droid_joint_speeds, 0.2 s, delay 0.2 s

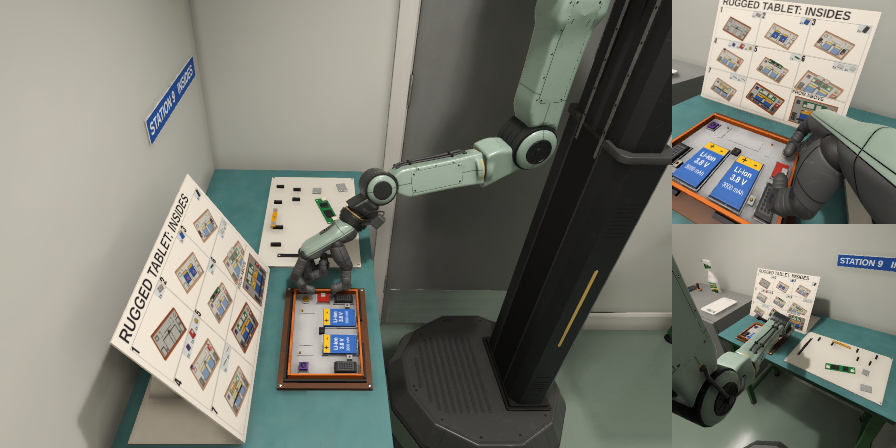R joints -12 -6 90 20 -44 11, 518 193 21, -2 45 -89, 100 2 -2, 18, tips 23 29 129, 23 79 131, 8 54 76, -14 51 67. Torso joints 792. Camera 526 906 761, -4 -79 -61, -100 3 3

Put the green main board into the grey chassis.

[0.70, -0.05, 0.19, 0.53, -0.51, -0.91, 0.90, 0.002, 0.006, 0.001, 0.000, 0.000, 0.000, 0.000, 0.000, 0.000, 0.000, 0.000, 0.000, 0.000]
